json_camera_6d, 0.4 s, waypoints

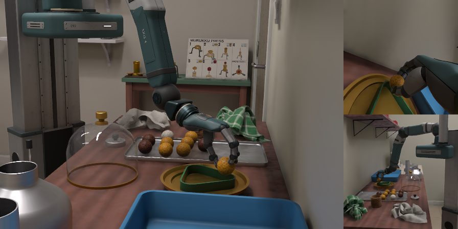R 132 114 1046, 30 95 -10, 65 -28 -71, 35, tips 15 22 124, 21 72 125, 4 72 125. Camera 419, 1 -98 -22
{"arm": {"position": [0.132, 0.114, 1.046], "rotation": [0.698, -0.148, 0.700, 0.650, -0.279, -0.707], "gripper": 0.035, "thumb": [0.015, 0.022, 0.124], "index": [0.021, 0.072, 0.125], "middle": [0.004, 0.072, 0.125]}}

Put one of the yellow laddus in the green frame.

{"arm": {"position": [0.131, 0.118, 1.047], "rotation": [0.697, -0.149, 0.702, 0.650, -0.281, -0.706], "gripper": 0.021, "thumb": [0.016, 0.029, 0.123], "index": [0.021, 0.067, 0.124], "middle": [0.004, 0.070, 0.125]}}
